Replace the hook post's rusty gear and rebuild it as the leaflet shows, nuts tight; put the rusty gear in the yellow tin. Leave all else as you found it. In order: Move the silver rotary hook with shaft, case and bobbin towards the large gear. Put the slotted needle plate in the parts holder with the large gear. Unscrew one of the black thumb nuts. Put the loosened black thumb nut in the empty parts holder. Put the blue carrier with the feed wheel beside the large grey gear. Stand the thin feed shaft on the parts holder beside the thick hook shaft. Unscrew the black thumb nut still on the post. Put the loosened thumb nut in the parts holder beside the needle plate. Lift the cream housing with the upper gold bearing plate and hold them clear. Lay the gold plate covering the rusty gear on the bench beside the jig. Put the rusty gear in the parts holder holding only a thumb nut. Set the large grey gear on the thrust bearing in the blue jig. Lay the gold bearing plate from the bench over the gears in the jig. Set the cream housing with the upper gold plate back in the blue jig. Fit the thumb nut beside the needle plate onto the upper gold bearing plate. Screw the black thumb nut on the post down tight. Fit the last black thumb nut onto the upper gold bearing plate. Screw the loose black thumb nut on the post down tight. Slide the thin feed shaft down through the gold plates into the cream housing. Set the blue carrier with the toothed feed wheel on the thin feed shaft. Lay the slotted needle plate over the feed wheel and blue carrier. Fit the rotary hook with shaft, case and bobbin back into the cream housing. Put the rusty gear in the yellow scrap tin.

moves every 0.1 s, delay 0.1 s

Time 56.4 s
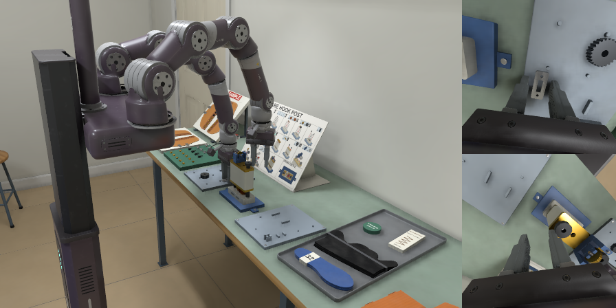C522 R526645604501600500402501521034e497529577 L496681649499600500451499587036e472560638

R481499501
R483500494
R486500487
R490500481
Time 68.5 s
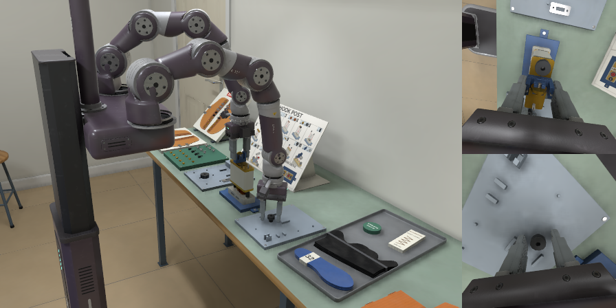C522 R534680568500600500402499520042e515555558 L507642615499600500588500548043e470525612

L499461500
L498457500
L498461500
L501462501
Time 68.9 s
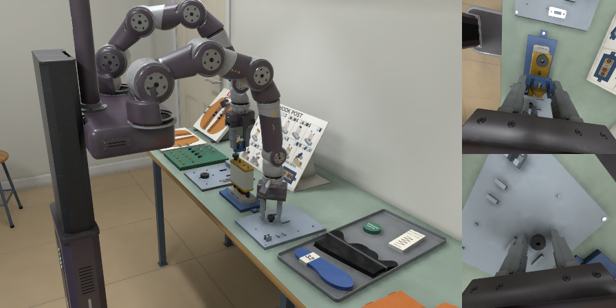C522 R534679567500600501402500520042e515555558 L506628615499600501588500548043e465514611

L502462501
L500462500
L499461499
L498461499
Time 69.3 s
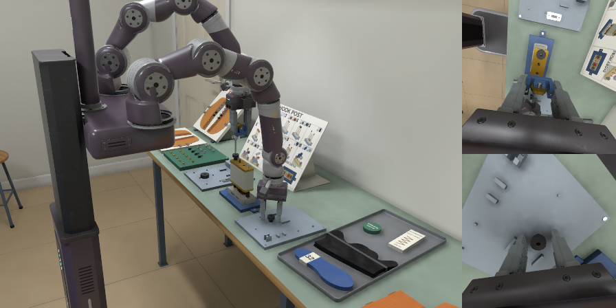C522 R534679568500600500402499520042e515555558 L507610615499600501588500548043e458504611

L499464503
L502473517
L504485533
L502499545
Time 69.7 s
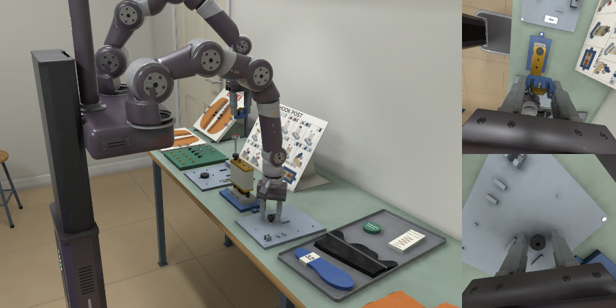C522 R534679567500600501402500520042e515555558 L508600619499600501588501548043e455499614

L498510552
L491518553
L484524550
L481526548
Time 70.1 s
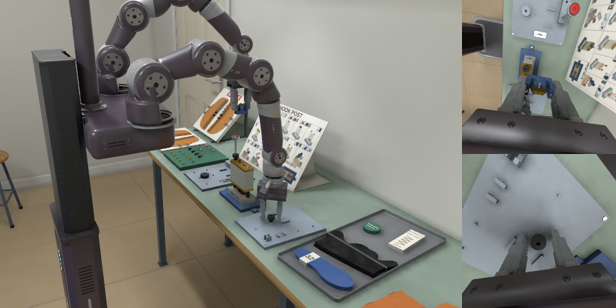C522 R534679568500600500402500520042e515555558 L506605640499600500588501548043e456504626

L480527546
L481527546
L480528547
L480528548
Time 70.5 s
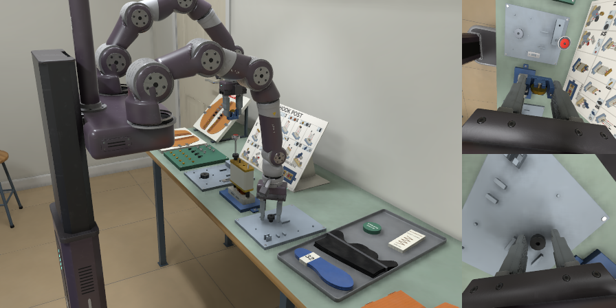C522 R534679568500600500402500520042e515555558 L498616659499600499588501548043e456511638

L482527547
L493525544
L506522538
L514516527
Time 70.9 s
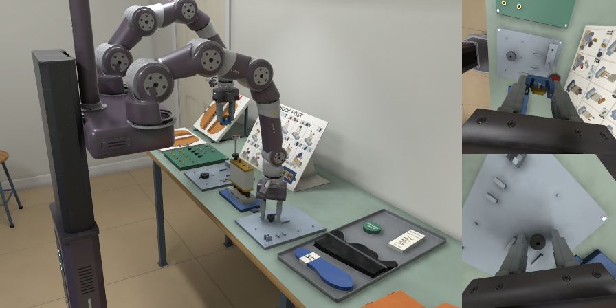C522 R534679568500600500402500520042e515555558 L493627678499600499588502548043e457522650

L515509516
L510503506
hold
hold
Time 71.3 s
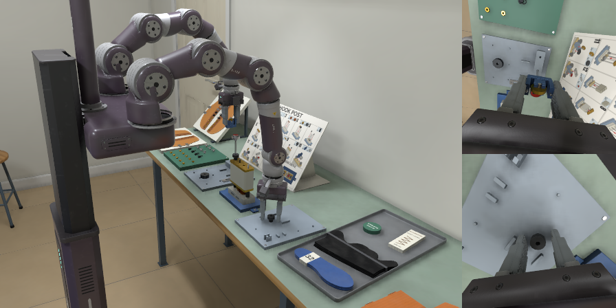C522 R534679568500600500402500520042e515555558 L499631685499600500588501548043e459528652

hold
hold
hold
L500499499
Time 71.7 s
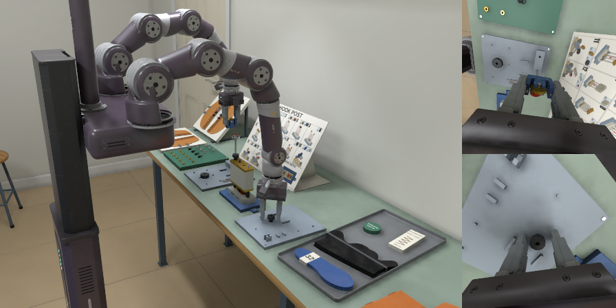C522 R534679568500600500402500520042e515555558 L498631684499600500588501548043e459528652

L500499498
hold
hold
L499498499
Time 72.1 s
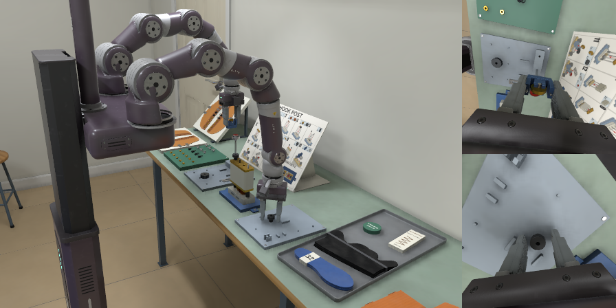C522 R534679568500600500402500520042e515555558 L499632684499600500588501548043e459528652

hold
L495499498
L488501495
L477504492
L464506487
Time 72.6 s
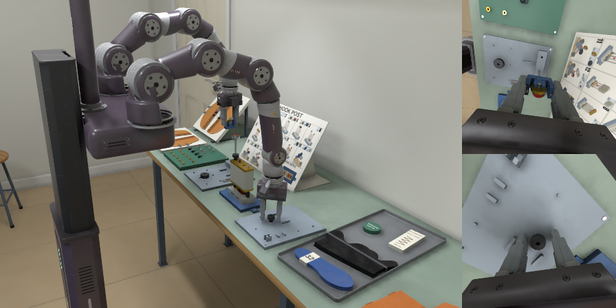C522 R534679568500600500402500519042e515555558 L494633682499600500588501548043e457525652

L455509484
L450511482
L452517483499500501500
L458526485
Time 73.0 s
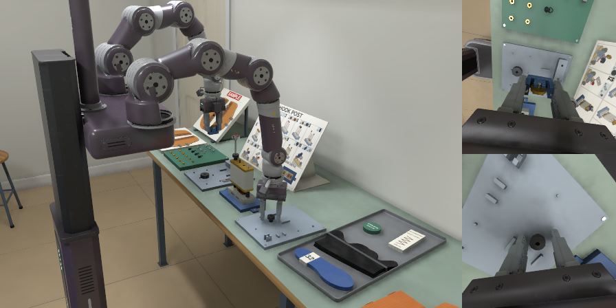C522 R534679568500600500402500520042e515555558 L475638675499600500588501548043e451521652

L468538488
L480547492
L490552496
L496552499
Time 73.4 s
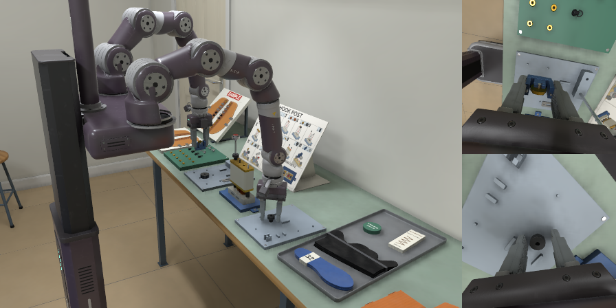C522 R534679568500600500402500520042e515555558 L466658672498600499588502548043e452534657

L498547499
L499539499
L500528499
L500517499
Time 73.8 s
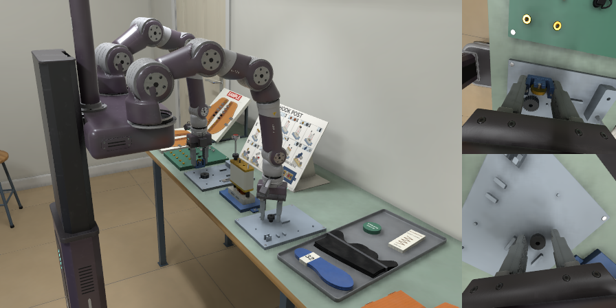C522 R534679568500600500402500520042e515555558 L466675672499600499588502548043e453551659

L500507499
L500502499
L500500500500500500519
hold
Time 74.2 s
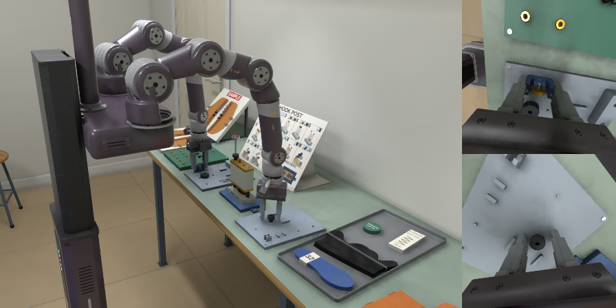C522 R534679568500600500402500520042e515555558 L466677672499600499588501548045e454553659

hold
hold
R499499499 L499499499
hold
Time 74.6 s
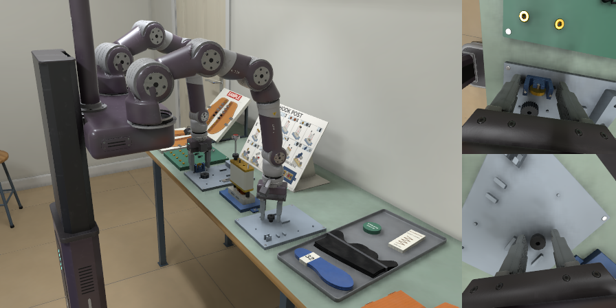C522 R534679568500600500402500520042e515555558 L466677672499600499588502548062e454553659

hold
hold
L500490500
L500480500
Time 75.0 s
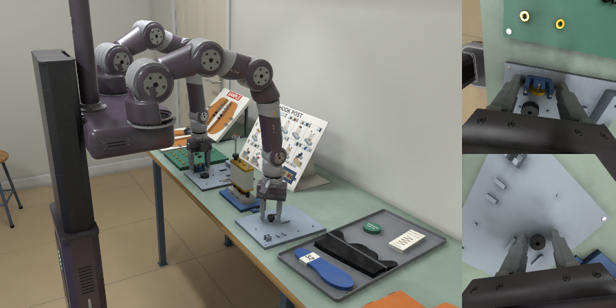C522 R534679568500600500402500520042e515555558 L466676672499600499588502548062e454552659

L500466500
L499455499
L499447499
L499444498
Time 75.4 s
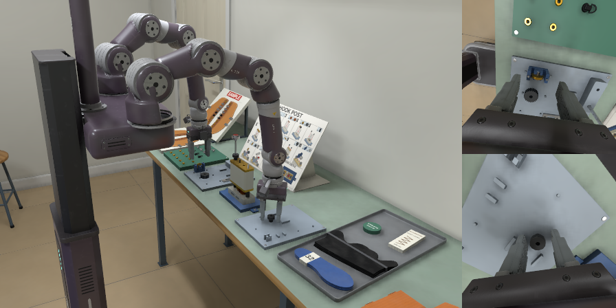C522 R534679568500600500402500520042e515555558 L466659672499600499588501548062e452535657

L501443497
L504443494
L511450484
L518458473500500500492
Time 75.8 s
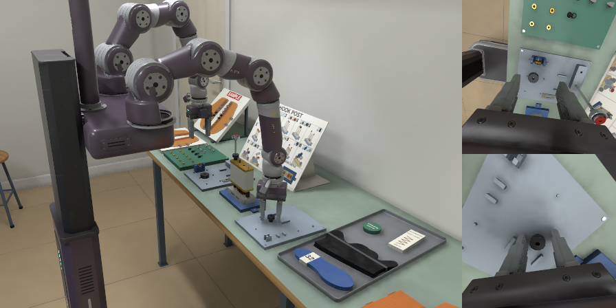C522 R534679568500600500402500520042e515555558 L468636669499600500588501548062e448516649

L525473463
L530487456499500501486
L532497452
L532503452499500500492
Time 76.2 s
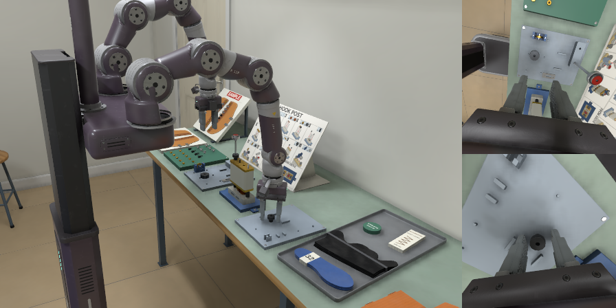C522 R534679568500600500402500520042e515555558 L480629652498600500588501548040e453510636

L533505452
L533505451
L531504452
L532504451
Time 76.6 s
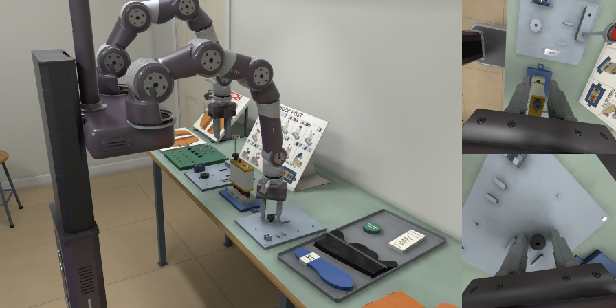C522 R534679568500600500402500520042e515555558 L494631634498600501587501548032e461514624

L531505453
L528505458499500500497
L521506468
L512507480
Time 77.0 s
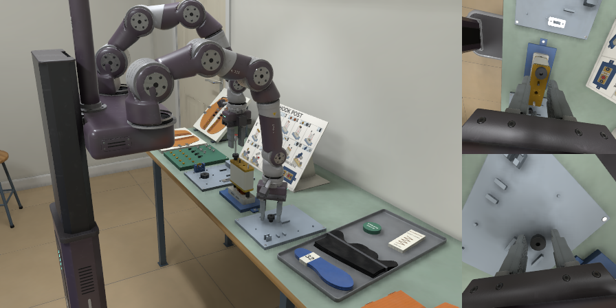C522 R534679567500600500402500520042e515555558 L506634617498600501587502548029e467519613

L505505491
hold
L499499500
hold
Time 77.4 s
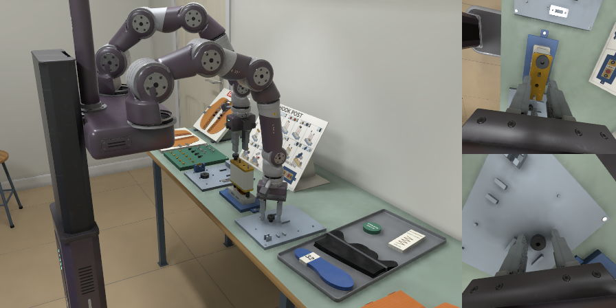C522 R534679567500600500402500519042e515555558 L507635615498600500587502548029e469521612

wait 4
L498499501
hold
hold
hold
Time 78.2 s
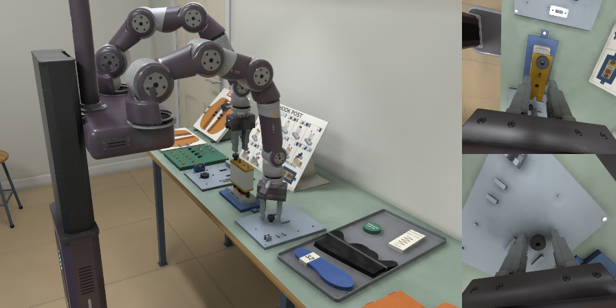C522 R534679567500600500402500520042e515555558 L507635615498600500587502548029e468521612

L498505500500500499500
L498512500
L499519500500501499500
L499521500
L499519500500500499500
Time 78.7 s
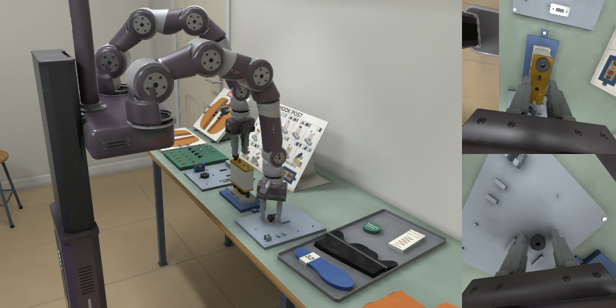C522 R534679567500600500402500520042e515555558 L507641615499600500588501548029e471526612

L498515500
L498508500
hold
hold
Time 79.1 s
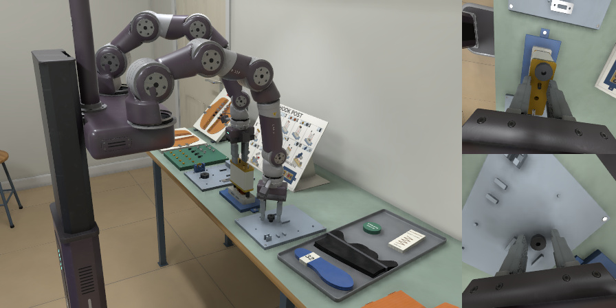C522 R534679567500600500402500520042e515555558 L507646615500600500588500548029e472529612

L499499500500500500471
hold
hold
hold
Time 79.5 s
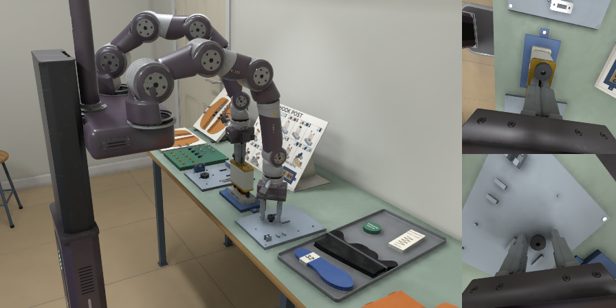C522 R534679567500600500402500520042e515555558 L507646615500600500588500548004e472529612

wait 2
L498494500
L498487500
L498474500
L498464500
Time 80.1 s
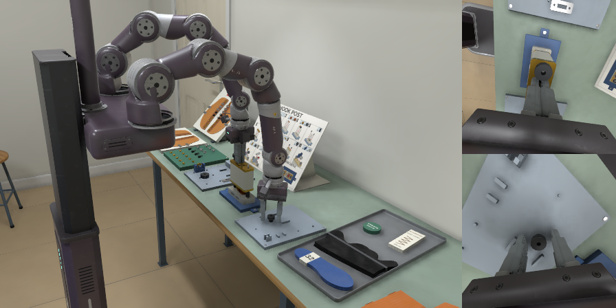C522 R535680568500600500402499519042e515555558 L507643615500600500588500548004e470525612

L498463500
L499463500
L500463500
L500463500
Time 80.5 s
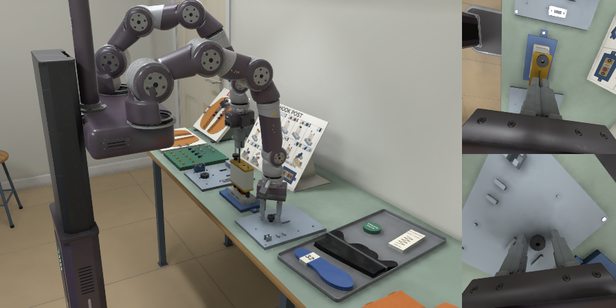C522 R534679567500600500402500520042e515555558 L507628615500600500588500548004e465514612

L499463500
L499462500
L499462500
L500464503
